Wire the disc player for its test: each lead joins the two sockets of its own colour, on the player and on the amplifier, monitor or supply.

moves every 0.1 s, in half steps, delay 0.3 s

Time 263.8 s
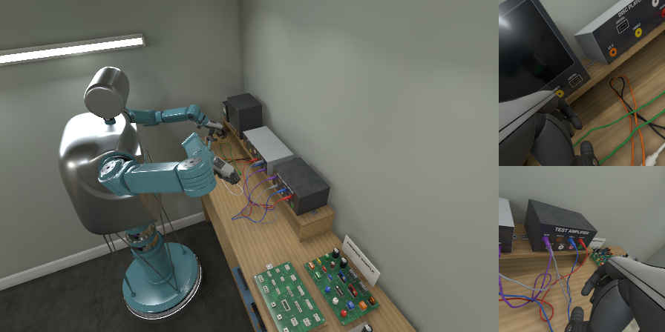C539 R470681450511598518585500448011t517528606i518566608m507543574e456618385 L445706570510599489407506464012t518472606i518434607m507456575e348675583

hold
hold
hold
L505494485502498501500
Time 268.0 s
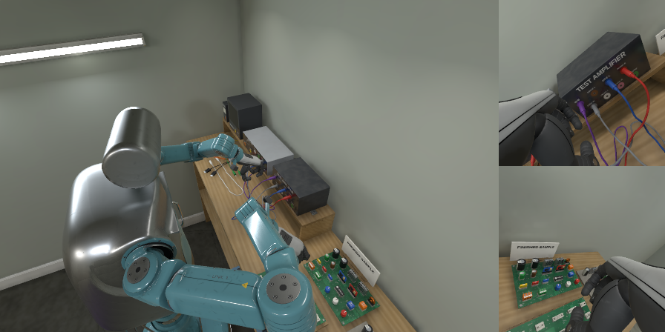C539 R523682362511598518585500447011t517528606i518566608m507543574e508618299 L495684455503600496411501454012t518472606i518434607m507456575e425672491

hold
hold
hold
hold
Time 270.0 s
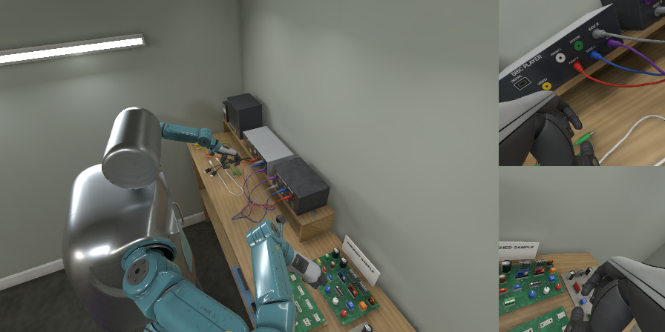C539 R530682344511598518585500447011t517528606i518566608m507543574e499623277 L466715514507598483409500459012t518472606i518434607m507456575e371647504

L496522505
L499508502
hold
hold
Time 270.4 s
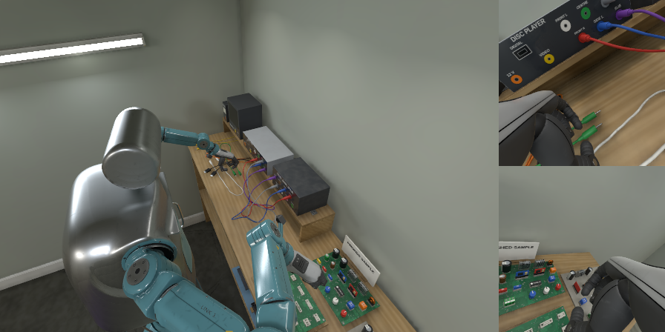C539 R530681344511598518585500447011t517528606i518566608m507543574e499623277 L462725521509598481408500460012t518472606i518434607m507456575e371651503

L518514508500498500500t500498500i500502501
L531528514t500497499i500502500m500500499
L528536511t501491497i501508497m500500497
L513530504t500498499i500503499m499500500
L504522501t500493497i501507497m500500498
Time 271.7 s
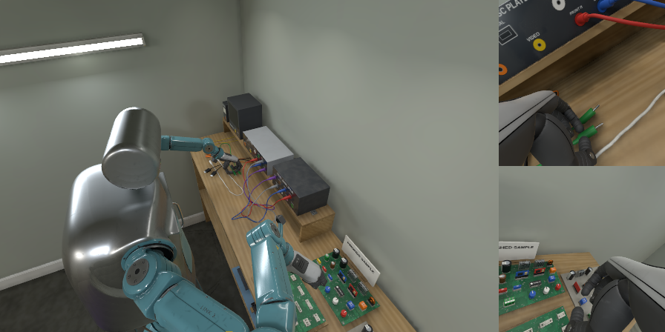C539 R530682344511598518585500447011t517528606i518566608m507543574e499623277 L468732523510598482409502459001t518465605i519442606m506456574e376663501

Lm500500497
L497512497499500504500m500500497
hold
Lt502479486m500500497
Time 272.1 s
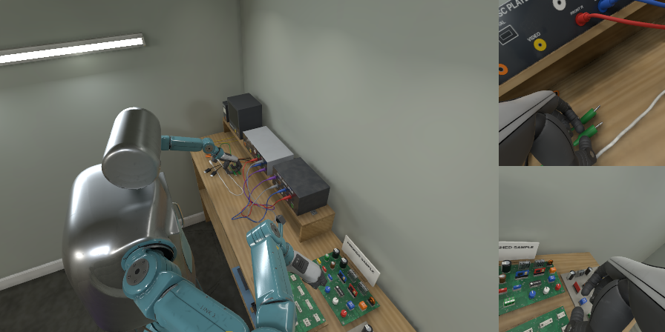C539 R530682343511598518585500447011t517528606i518566608m507543574e499623277 L468732523510598482409502459000t518465607i519443606m506456570e376663501

L497508495
L496492494m500500497
L496470494
L497434495499494504500
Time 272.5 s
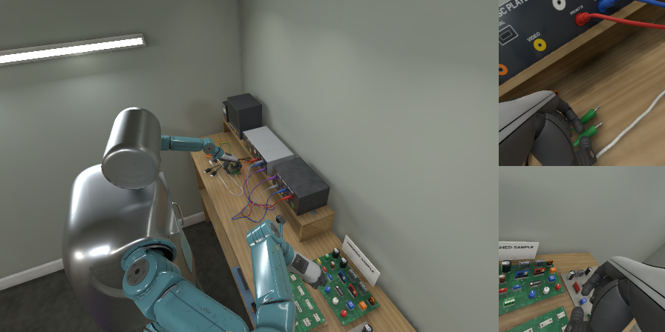C539 R530681343511598518585500447011t517528606i518566608m507543574e499623277 L468732523510598482409501459000t518465607i519443606m506456566e376663501

L498402493497484503500t502479485m500499499
L501374485495468509500
L501368479492456512500
L501410485495466509500
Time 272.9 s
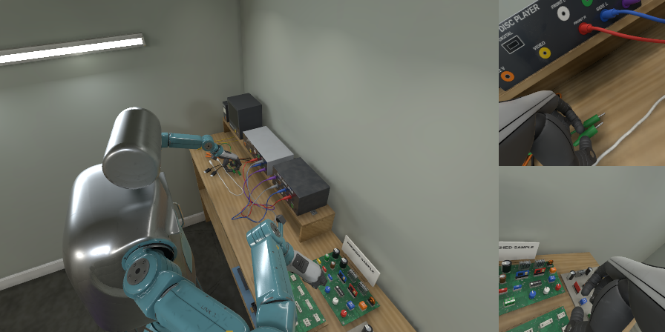C539 R530681344511598518585500447011t517528606i518566608m507543574e499623277 L467726522508598481410499457000t518465607i519443607m506456564e375658502

L499466496
hold
hold
hold
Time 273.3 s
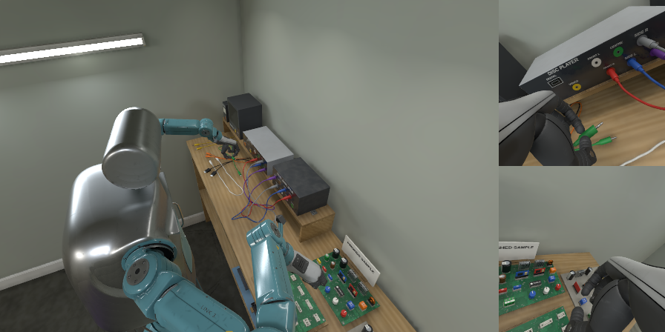C539 R530681343511598518585500447011t517528606i518566608m507543574e499623277 L467702519507598480423493437000t518465607i519443607m506455563e372646504

L509448478492470506500
L516400457486438512500
L523392442483420513500
L529418436479414512500
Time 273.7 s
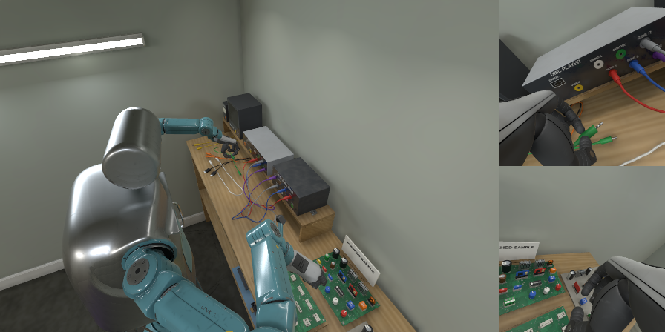C539 R530681344511598518585500447011t517528606i518566608m507543574e499623277 L467702519507598480423492436000t518465607i519443607m506455563e372646504

L537456432478414510500e620534499
Re499492502 L540492435477416505500e602502497
L538526447479420501500e573494496
L536548461479428499500e552496494
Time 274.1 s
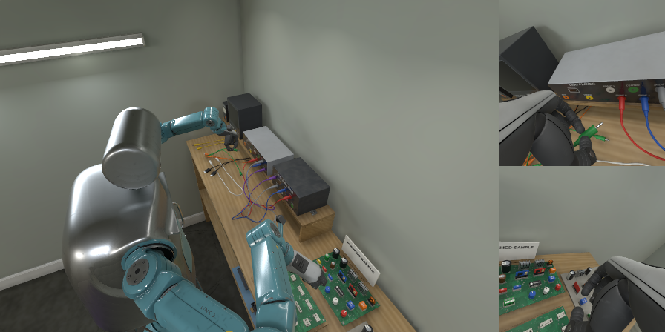C539 R530681344511598518585500447011t517528606i518566608m507543574e499623277 L471683508512595472465478409000t518465607i519443607m506455563e388656505

L528556478484444497500e531500495
L525550489489460496500e520502496
L528532503494476498500e522498497
L540512513e533496494
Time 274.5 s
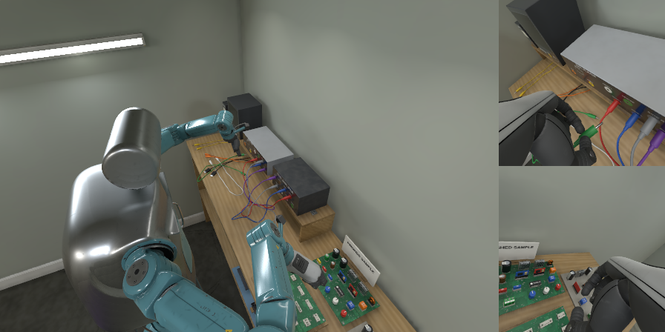C539 R530681344511598518585500447011t517528606i518566608m507543574e499622277 L480686497528591468519463409000t518465607i519443607m506455563e404657504

L537500516
L526500511
hold
L504500501
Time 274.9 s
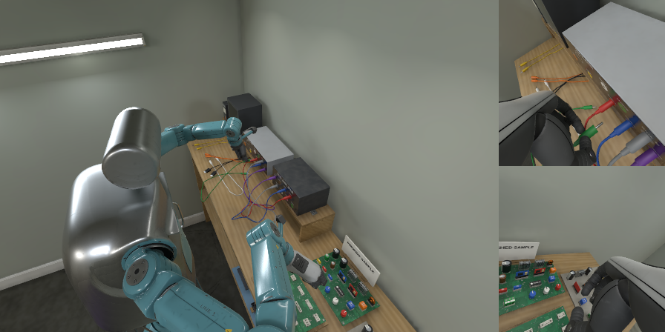C539 R530681344511598518585500447011t517528606i518566608m507543574e499622277 L487693497535589470536458417000t518465607i519443607m506455563e410656503

hold
hold
hold
L502496507500506500500
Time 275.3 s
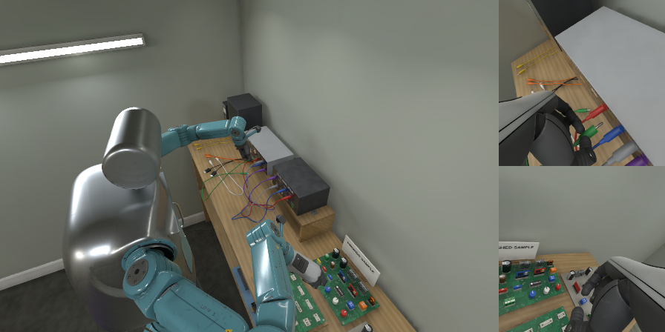C539 R530681344511598518585500447011t517528606i518566608m507543574e499622277 L490693498535589470536458417000t518465607i519443607m506455563e412656502

L506492513500512500500
L509492511
L509498505
L510500503
L511500506
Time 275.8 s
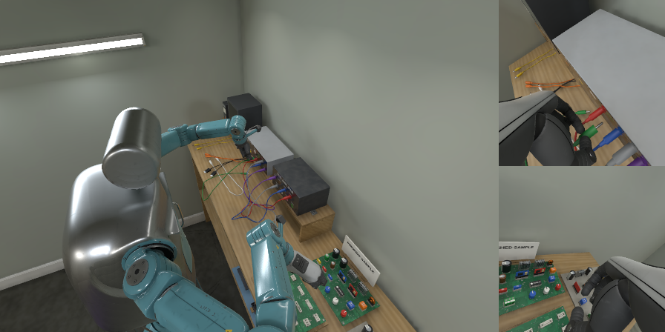C539 R530681344511598518585500447011t517528606i518566608m507543574e499622277 L491693500534589469532458415000t518465607i519443607m506455563e412656502

L513500506
L511500504
L508500502
hold
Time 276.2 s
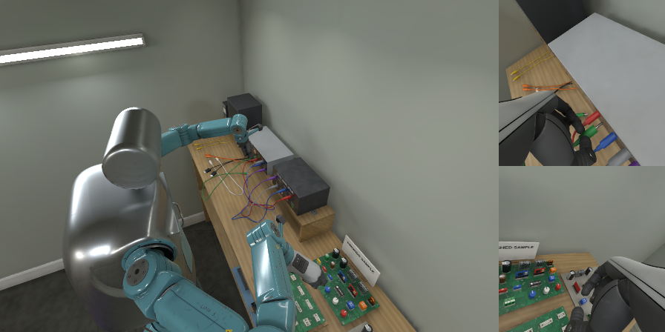C539 R530681344511598518585500447011t517528606i518566608m507543574e499622277 L493692501533589468531458415000t518465607i519443607m506455563e414656502

hold
hold
L508500502t502479484i503517489
L513500504
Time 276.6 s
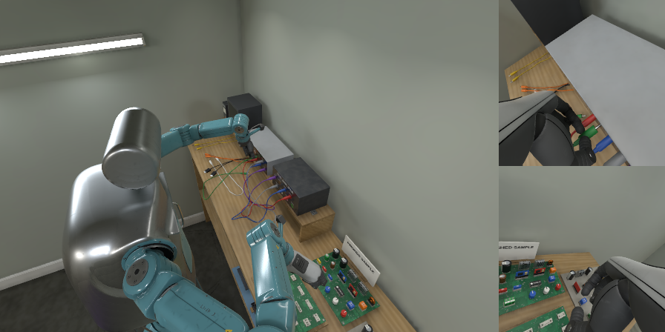C539 R530681344511598518585500447011t517528606i518566608m507543574e499622277 L494692501533589468531458415000t518465607i519443607m506455563e415656502

L515500505
L518498504
L519498506
L518496508t504482487i503518487
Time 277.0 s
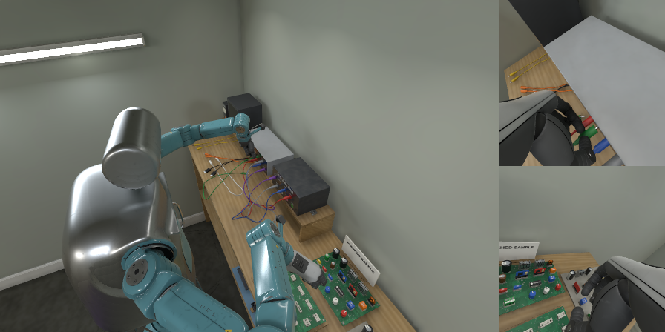C539 R530681344511598518585500447011t517528606i518566608m507543574e499622277 L495692502533589468531458415000t518464607i519443608m506455563e416656501

L516496507
hold
hold
hold
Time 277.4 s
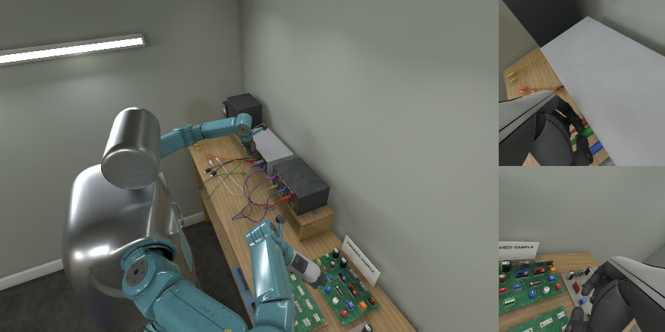C539 R530681343511598518585500447011t517528606i518566608m507543574e499622277 L497692502533589468532458415000t515463605i519442608m506455563e419656500

L506498502t503490494i502510494
L500500500500500500500t500501500i500501500
Li500499500
Lt499502500i499498500
L501500498t500502500i500497500
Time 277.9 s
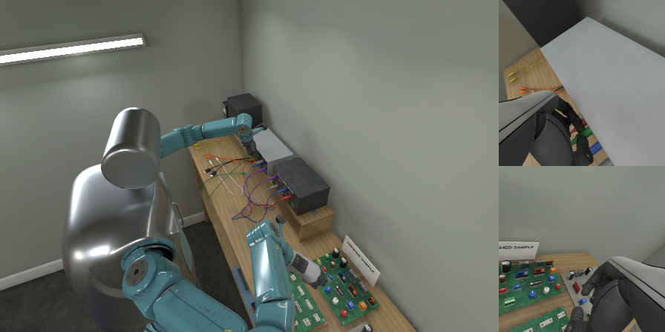C539 R530681344511598518585500447011t517528606i518566608m507543574e499622277 L497692502533589468532458415000t516463606i520442608m506455563e419656500

L498498499t500503500i499497500
L493490502t501507500i499493499m500501504
L486482504m500502507
L476478503503500499500t502504501i499496500m500501509
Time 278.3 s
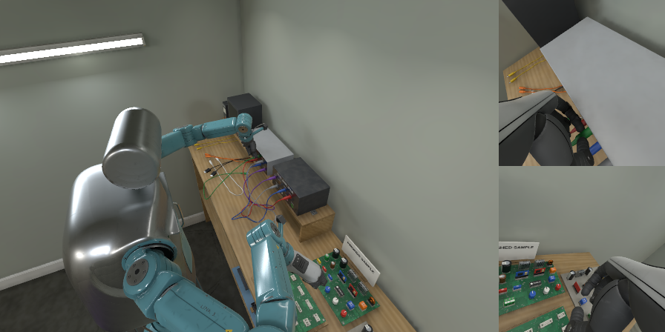C539 R530681344511598518585500447011t517528606i518566608m507543574e499622277 L497692502533589468532458415002t515465606i519440609m506455563e419656500

L466478501505502497500i499499500
L454482506511508493500m500499504
L445488514519516487500m500500502
L439504524526520483500m500500502
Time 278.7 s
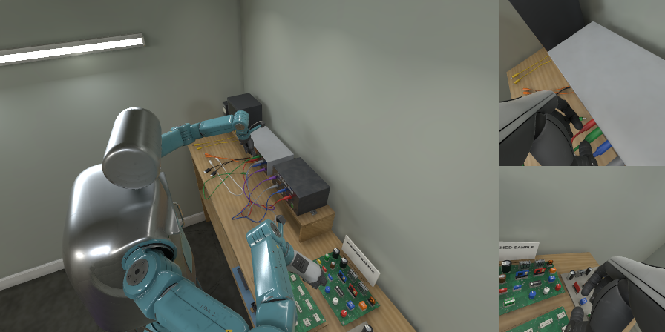C539 R530682344511598518585500447011t517528606i518566608m507543574e499622277 L494689503534589469531459414011t517471606i518434608m506457571e416655502

L439524531530522480500
L446548537530522474500
L457568541528524471500
L471586537526524471500
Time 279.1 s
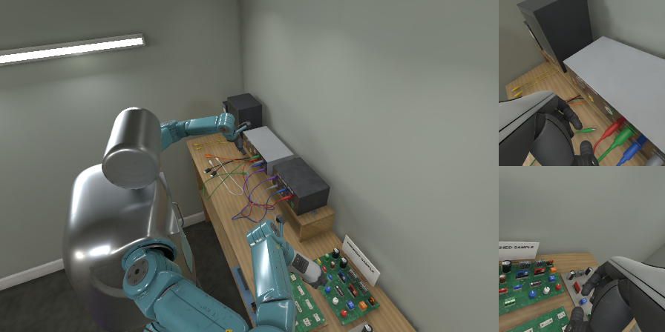C539 R530681344511598518585500447011t517528606i518566608m507543574e499622277 L483688507540589479518470406011t517471607i517434608m506457574e401653506

L488598530523524470500
L505606518520520471500
L516604509515518473500e506540494
L521590499510512482500
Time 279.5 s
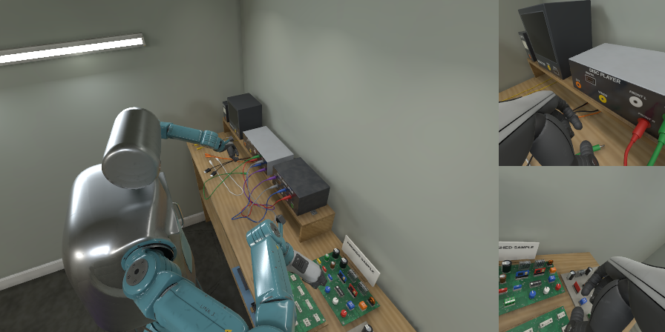C539 R530681344511598518585500447011t517528606i518566608m507543574e499622277 L475703515554583489497488401011t517471607i517434608m506457574e379648506

L523570493505506491500
L517540493
L507514498
hold
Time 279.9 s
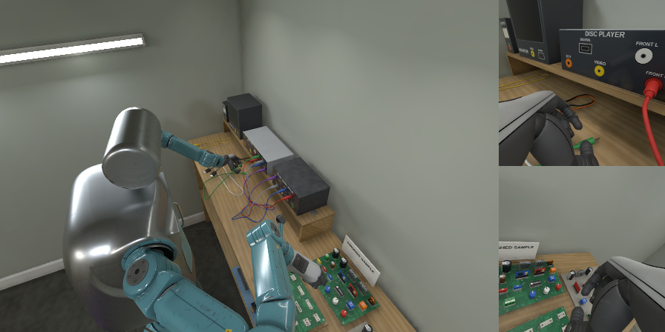C539 R530681344511598518585500447011t517528606i518566608m507543574e499622277 L479722516565575489484499401011t517471607i517434608m506457574e378654504

L499500502
hold
L503508509500496500500
L506522527500490500500
L507532532500490500500
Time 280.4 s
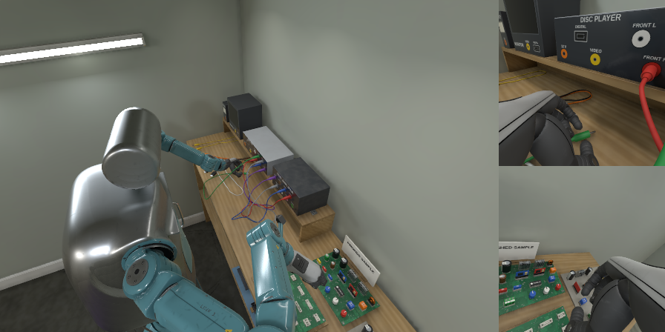C539 R530681344511598518585500447011t517528606i518566608m507543574e499622277 L480725516566574489484500401011t517471607i517434608m506457574e380659503

L504532520
L502526507
L502520501
L500512500t501495500i501505500
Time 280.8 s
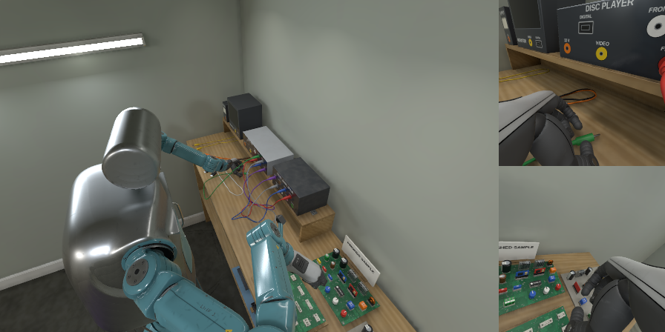C539 R530682344511598518585500447011t517528606i518566608m507543574e499622277 L481729520566575492489500401011t517471607i517434608m506457574e382662503

Lt500495500
hold
Li500505500
Lt499503500i500505500
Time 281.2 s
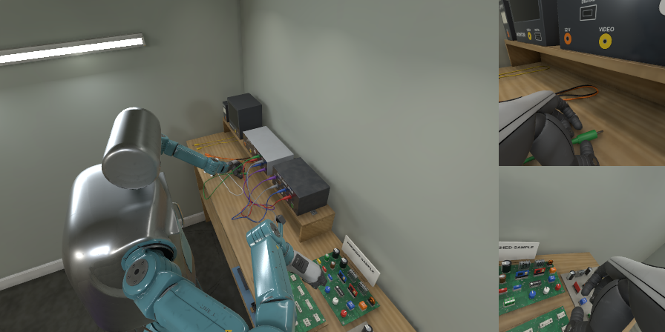C539 R530681343511598518585500447011t517528606i518566608m507543574e499622277 L482733521567574493489500401010t518471606i518435608m506457574e383664502

Lt499504500i500505500
Li500505500
hold
Li500504500
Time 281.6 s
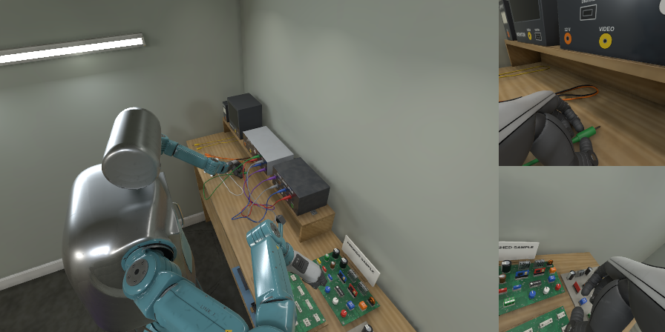C539 R530682343511598518585500447011t517528606i518566608m507543574e499622277 L482733521567574493489500401003t518467606i518441608m506457574e383664502

Lt499500500i500500501
Lt499498499i500501499m500500499
Lt500495499i501503498m500500497
Lt500495498i501504497
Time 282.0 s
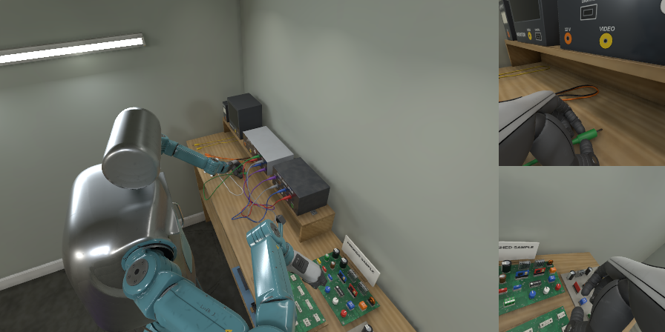C539 R530681344511598518585500447011t517528606i518566608m507543574e499622277 L482733521567574493489500401004t518470606i519445608m506457574e383664502

Lt500496499i501504498m500500497
Lt500496499i501506498m500500497
L500506500m500500497
Lt500496498m500500497
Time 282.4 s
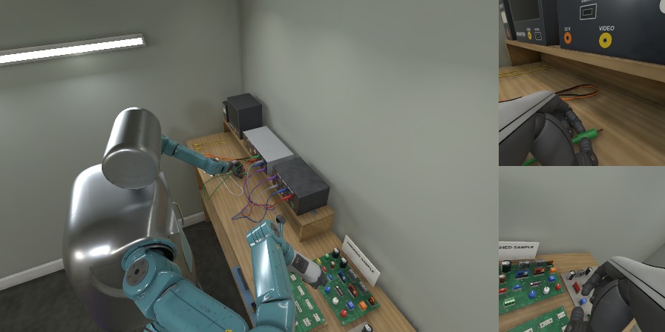C539 R530681343511598518585500447011t517528606i518566608m507543574e499622277 L482733521566574493489500401002t518467606i519445607m507456572e383664502

hold
Lt500495498i501507497m500500497
hold
L497506501
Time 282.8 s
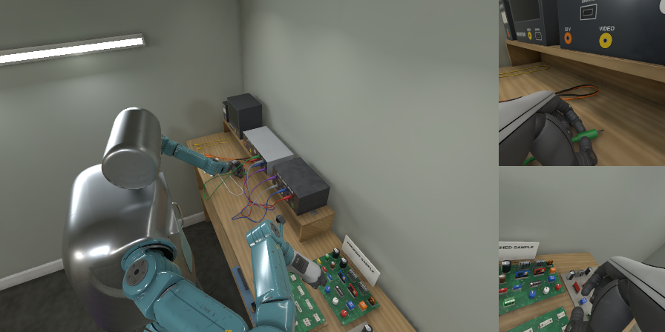C539 R530681343511598518585500447011t517528606i518566608m507543574e499622277 L481733521567574493489500401001t519466606i519445608m507456569e383664502

L494504506m500500497
L487502513500502506500
L482502517501504515500
L479502520502506526500m500499499
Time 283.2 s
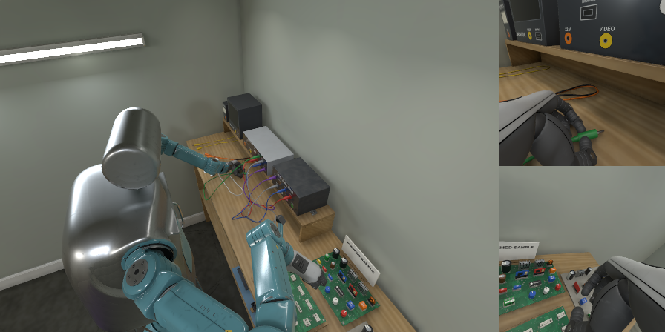C539 R530681343511598518585500447011t517528606i518566608m507543574e499622277 L481733521567574493489500401001t519466606i519445608m507456566e383664502

L478502522503506535500
L478502522506504540500
L478502522507504544500
L478502522507506544500
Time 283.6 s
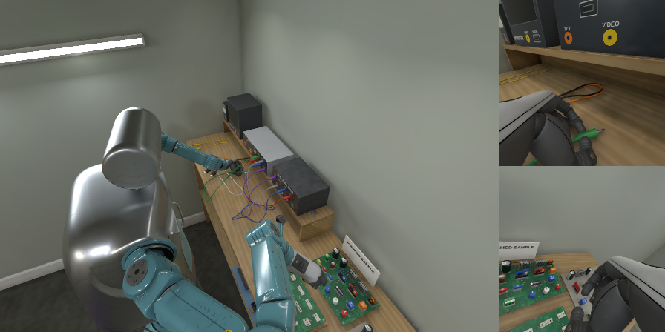C539 R530681343511598518585500447011t517528606i518566608m507543574e499622277 L478733525556582492486500401001t519466606i519445609m507456563e383661503

L481502521507506542500
L482502517505504535500
L485502514505504525500
L488502511501502515500
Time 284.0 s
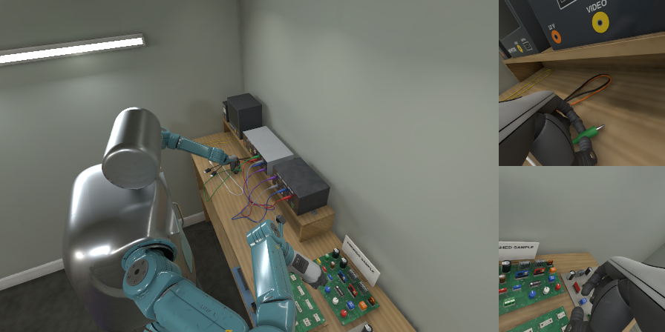C539 R530681343511598518585500447011t517528606i518566608m507543574e499622277 L473733529529595495483500402001t519466606i520445608m507455563e386659504

hold
hold
L498502499502500501500
hold
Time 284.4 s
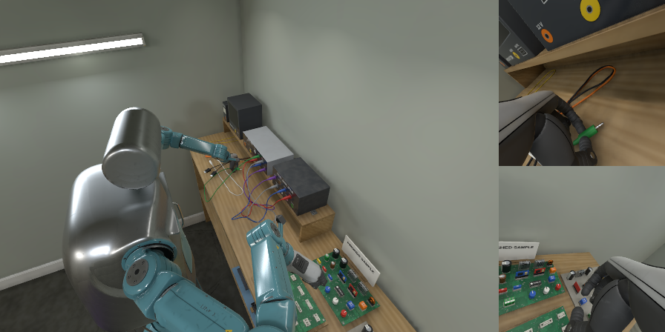C539 R530681344511598518585500447011t517528606i518566608m507543574e499622277 L469733532514599497481499402001t519466606i520445608m507455563e389659504

hold
hold
Lt500496498
Lt500498499i500503499
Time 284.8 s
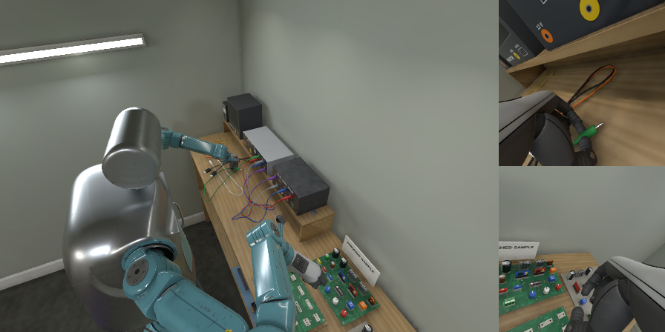C539 R530681344511598518585500447011t517528606i518566608m507543574e499622277 L469733532514599497481500402001t519466606i520445608m507455563e389659504

Lt500501500i500499500
hold
Lt500502500i500498499
Lt500503500i500498500
Lt500504500i500496500
